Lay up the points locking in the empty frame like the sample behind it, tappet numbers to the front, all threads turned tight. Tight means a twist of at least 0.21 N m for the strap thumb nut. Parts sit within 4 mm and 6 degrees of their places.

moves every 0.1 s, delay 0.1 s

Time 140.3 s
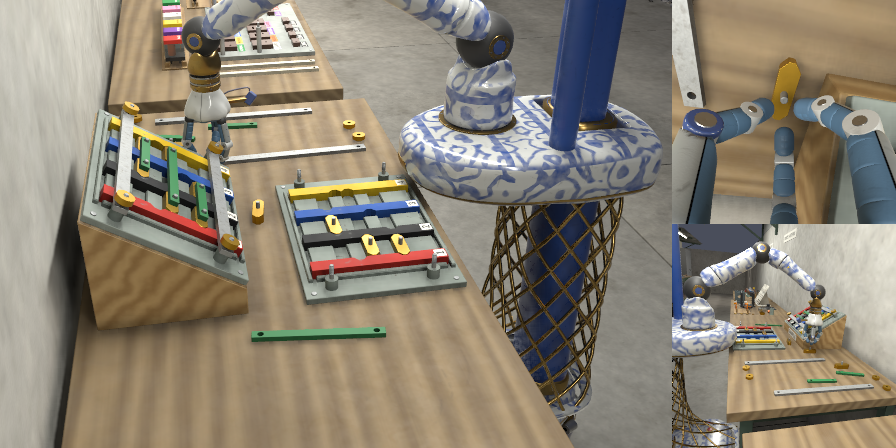C530 R434682628500600500485500401020t500482647i516509647m484509646e504580616

R501514499t500503500i498499500m502499500
R500514500t500503499i497498499m503498499
R500512501t500506497i492495496m508495496
R500510500t500499501i500500501m500500501
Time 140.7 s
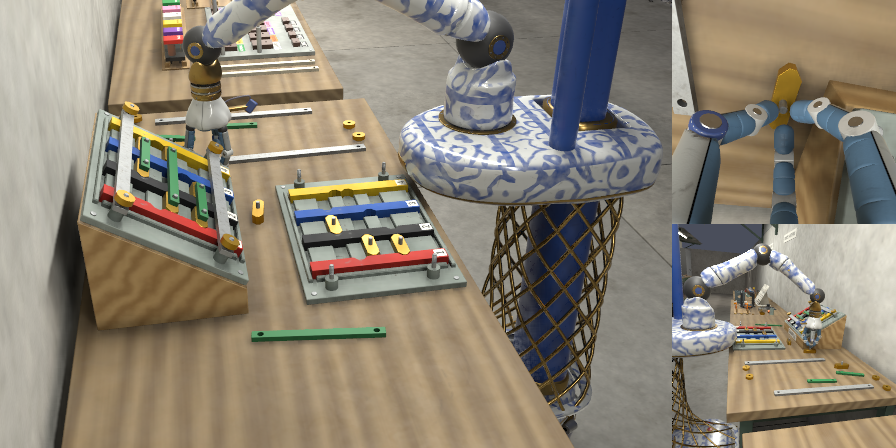C530 R434688628500600500486500401012t500487646i512507646m488507646e502582616

R500507499t500497502
Rt500496502i504503503
Ri502501501
Rt500504500i497498500m502499500
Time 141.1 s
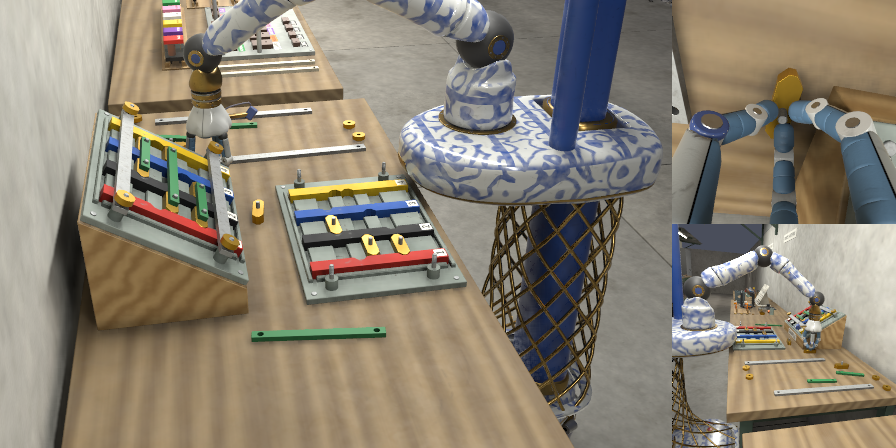C530 R434690628500600500486500401013t500485647i512507647m488507647e502583616

Rt500506500i495497500m504497500
Rt500506500m505497500
Rt500501499i495497499m505497500
Rt500502499i498498499m501500500
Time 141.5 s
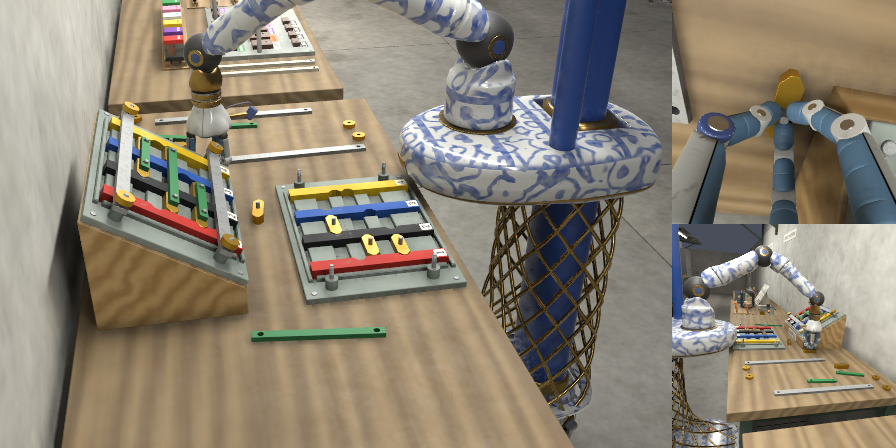C530 R434690628500600500486500401006t500489648i509506648m491505647e502583616

Rt500508496i492495495m507496495
Rt500513494i486492491m513493491
Rt500515492i482490488m517491489
hold
hold
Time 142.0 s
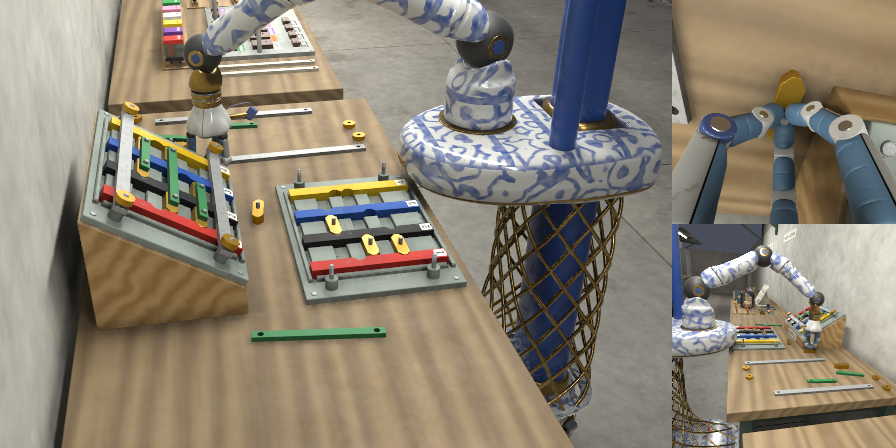C530 R434690628500600500486500401002t500491647i508505647m492505646e502583616

R501496500
R503490500500501500500e505495497
R510477497499506500500e512485494
R519466493498512499500
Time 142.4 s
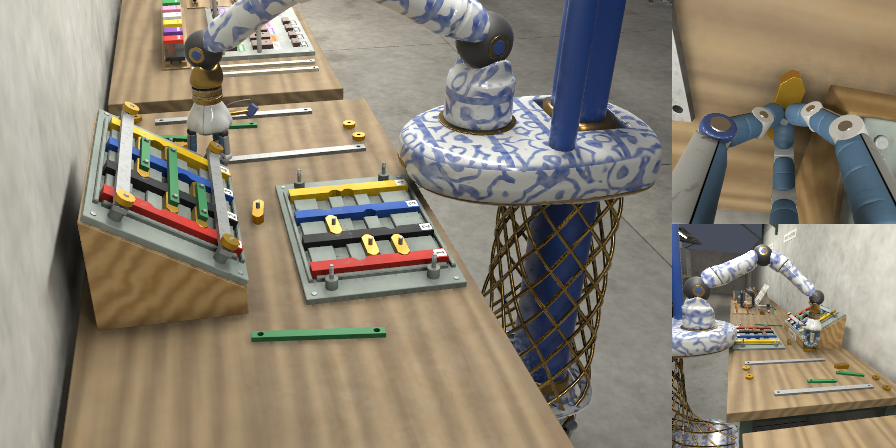C530 R435688628500600500484500401002t500491647i508505647m492505646e503582615

R533460488498519499500
R544462484498526498500
R550474482497529497500
R551487481497531496500
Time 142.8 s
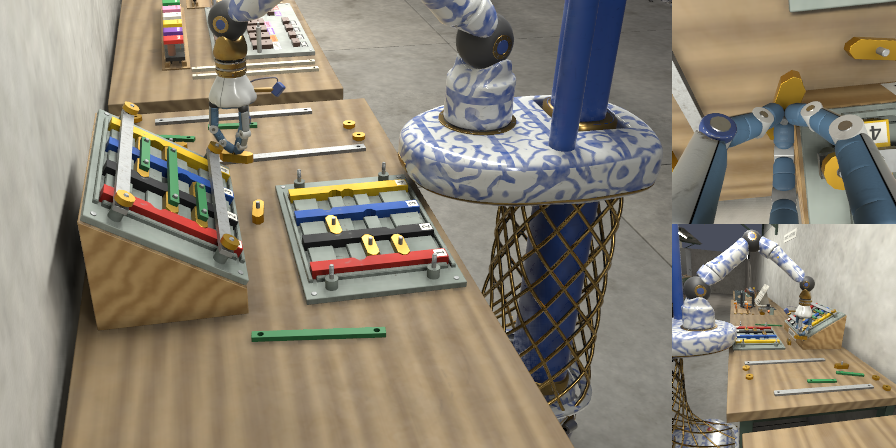C530 R453671621500600495449496414002t500491647i508505647m492505646e520564611

R551495481497532496500e536478490
R553498481497531496500e536481492
R553499481497531495500
R552500481497531494500
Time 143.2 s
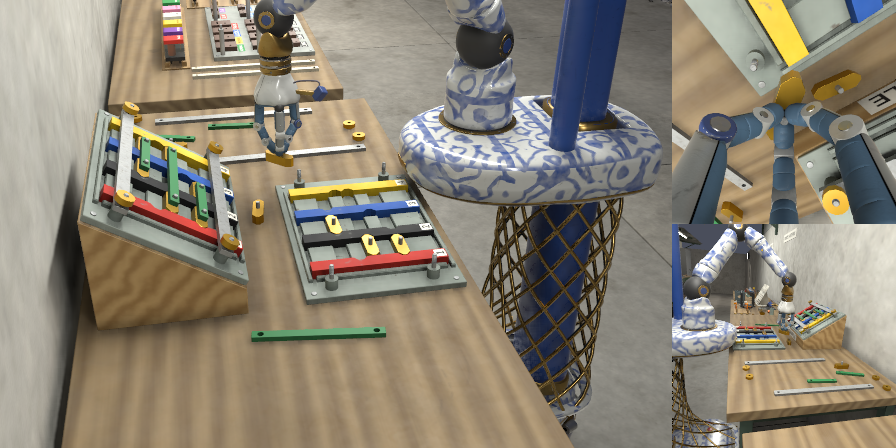C530 R476670612500599490416495447002t500491647i508505647m492505646e536555609

R552501481497531494500
R551504482498530494500
R546512483498527494500e520493499
R538520486498523495500t500513493i484489488m516491489e510499493
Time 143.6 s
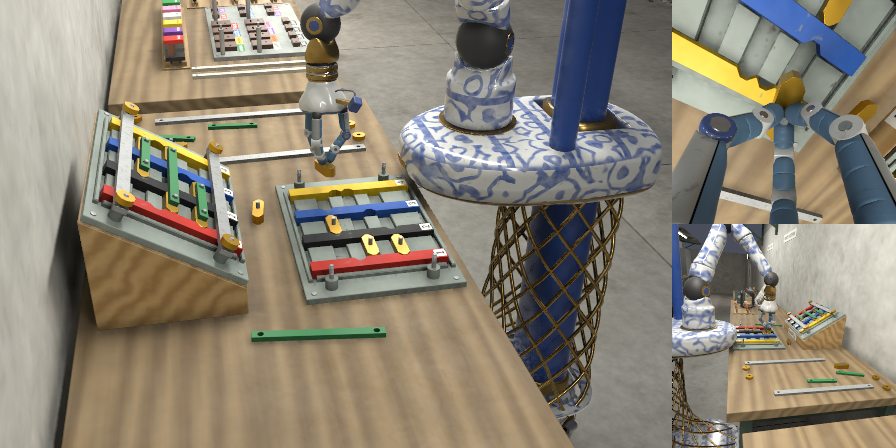C530 R497673604502599485401500488002t500491647i508505647m492505646e549549610

R524518491499516497500
R513512496499508498500
R505505499
R501501500
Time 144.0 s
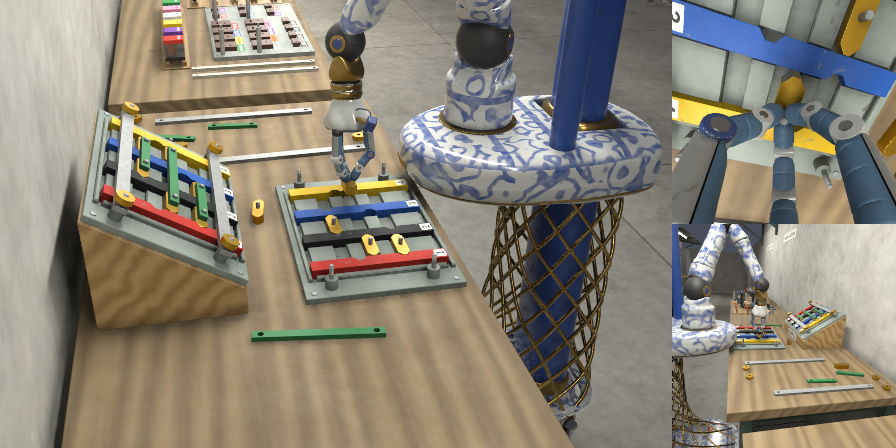C530 R504679602502599484400503504002t500491647i508505647m492504646e549550608

hold
hold
R500500500501500499500
R500503501502499499500
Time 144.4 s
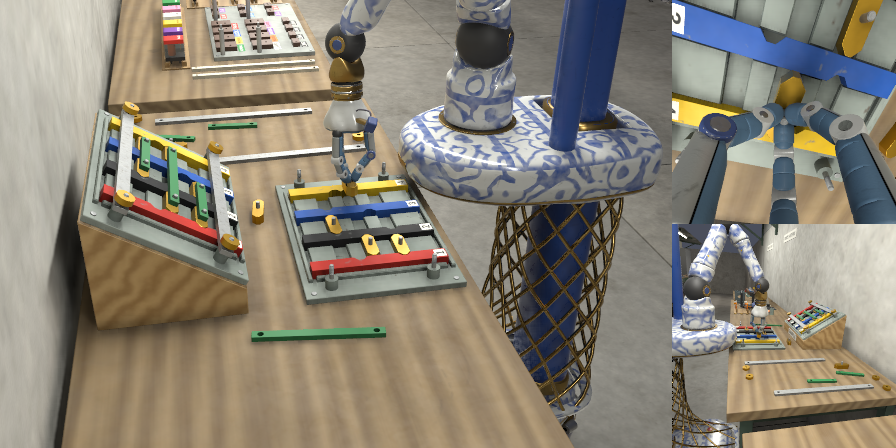C530 R504679602503599484400504504002t500491647i508505647m492504646e549550607

R500504501503498499500
R500505501
R501505501501499500500
R500505501
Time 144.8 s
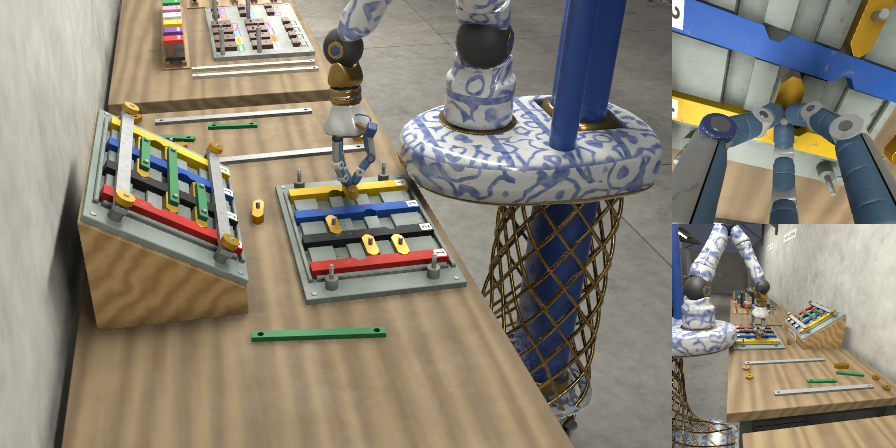C530 R504681602504599487400505502002t500491647i508505647m492504646e548552605

R500504501
R500502502501500500500
R500501502503500500500
R500501500505500501500
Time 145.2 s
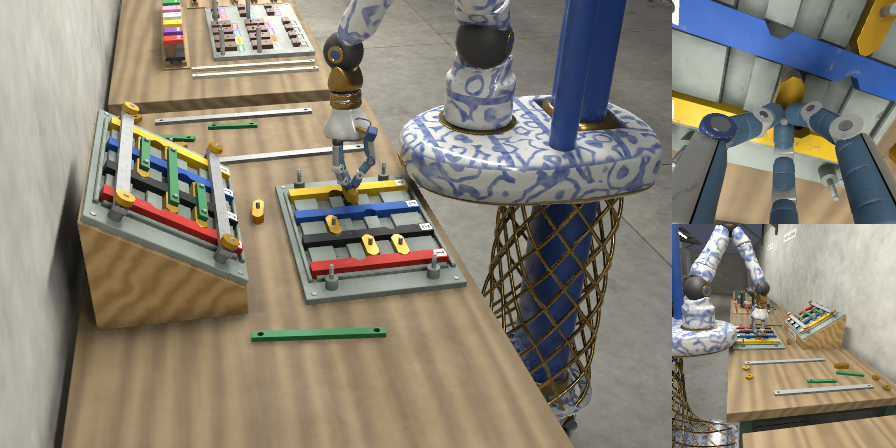C530 R504683603504599489400504502002t500491647i508505646m492504646e547553603

R501501498508500501500
R501502498510500502500
R501503497509500502500
R500504498
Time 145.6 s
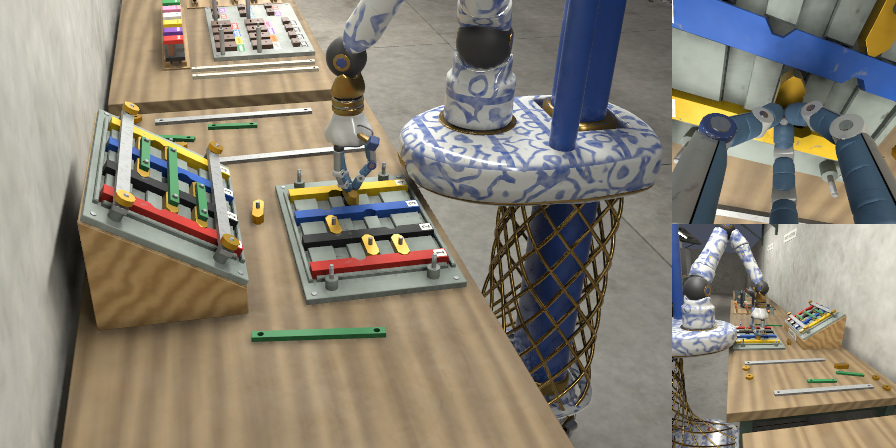C530 R505684602502600500400502502002t500491647i508505646m492504646e550555598

R500504500
R500504500
R501505499
R500505500
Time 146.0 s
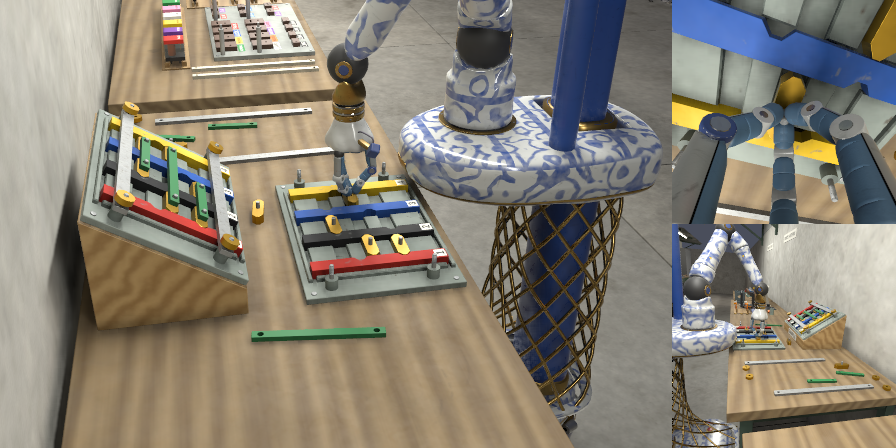C530 R504686601502600502400502502002t500491647i508505646m492504646e550557594

R500503500
R500501500
hold
hold
R500499500
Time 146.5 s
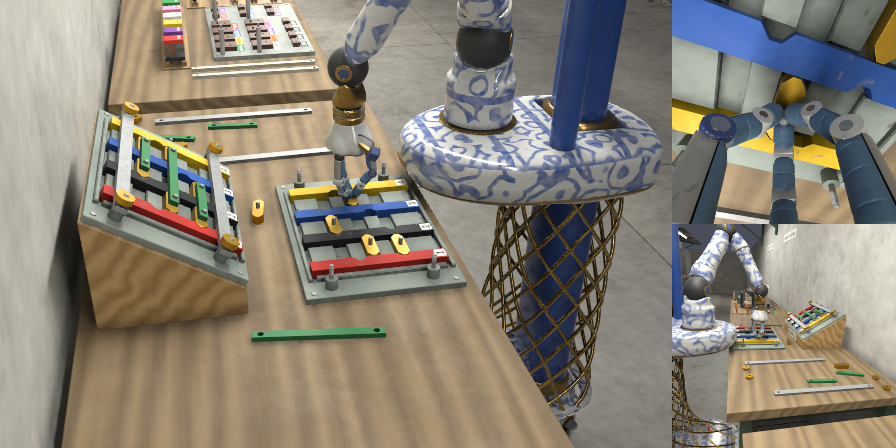C530 R505687601502600502400502502002t500491647i508505646m492504646e549557594

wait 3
R500500500t500509495i489492493m512494493
R500501500t500503499i497498498m504498498
R500502500t500499500i501500500m499500500
Rt500499500i501501500m499501500
Rt500498500i502501500m498501500
Rt500497500i502501500m498501500
Rt500495500i504502500m496502500
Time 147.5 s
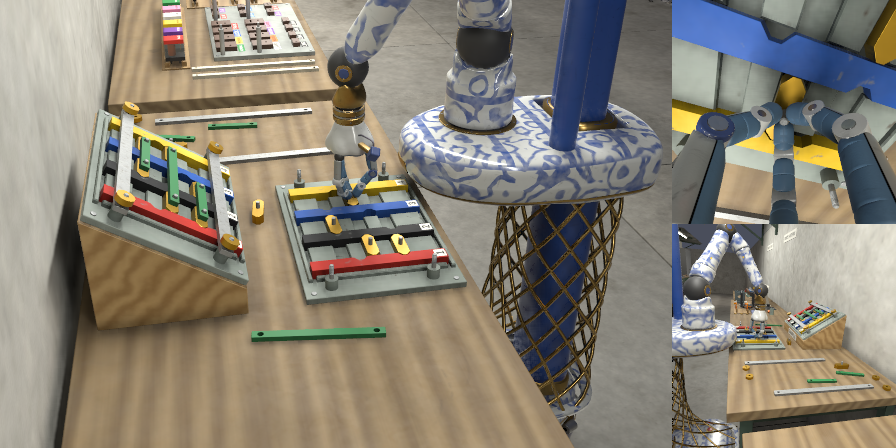C530 R505687601502600502400502502006t500489646i509506646m490505646e549557594

hold
Rt500498500i505503501m496503501
Rm496502501
Ri504502502m496502501
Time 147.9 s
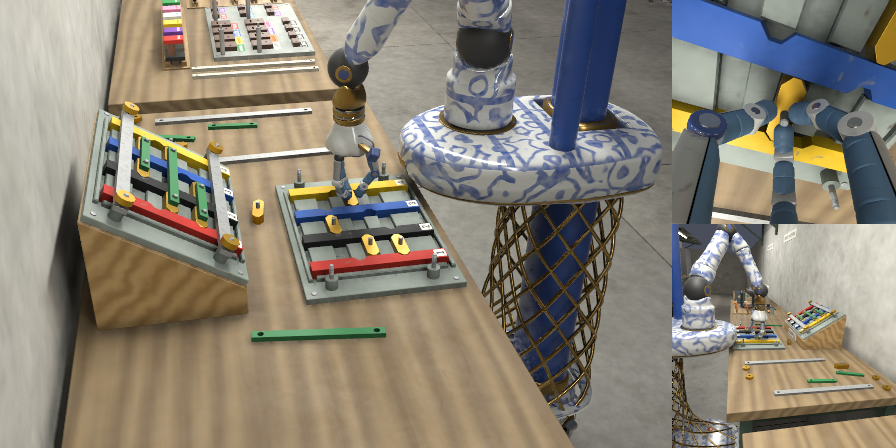C530 R505687601502600502400501502013t500485647i512507645m488507645e549557594

R500500500t500501500
R500499500i504502502
R500498500m498501501
R500496500i503501502m501499501
R500494500t500499500i500500501m502499500
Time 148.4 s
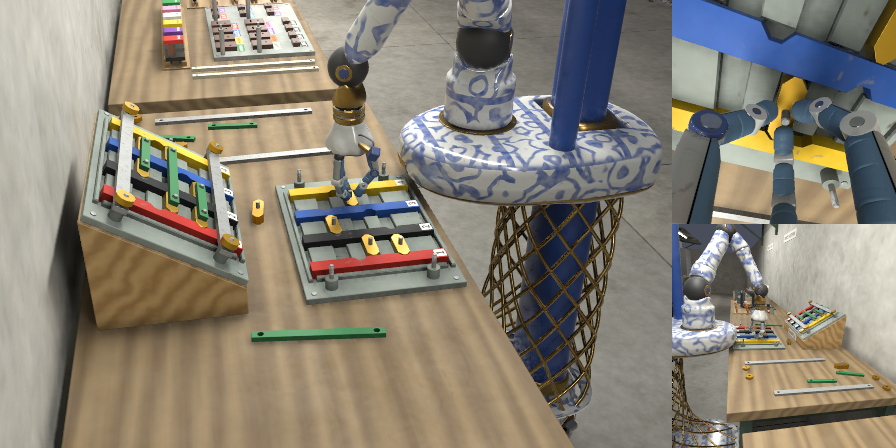C530 R505687601502600502400502502016t500486647i514509647m485508646e550557594

R500493501i498499500m502499500
R500493501
R500494500i498499499
hold
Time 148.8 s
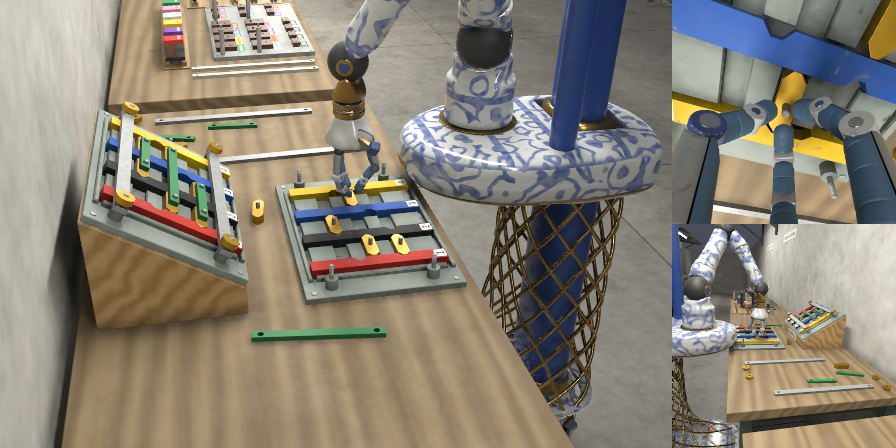C530 R505684601502600502400502502015t500485647i514508647m487507646e552555596

R500499500
hold
hold
R497496504500499500500t500497500i503501500m497502500
R492492509500497500500
